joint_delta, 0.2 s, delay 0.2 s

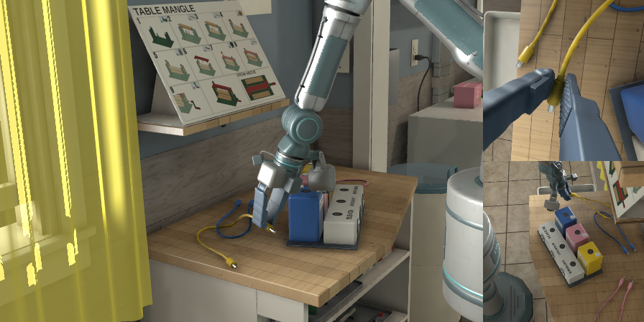R joints -26 38 121 -24 1 -118, 515 235 82, 31 14 -94, -18 -96 -21, 13. Torso joints 254. Base. Camera -259 1395 596, 57 -78 -25, -82 -58 -4

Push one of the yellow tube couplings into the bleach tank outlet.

R590441682362165409487 B500500500
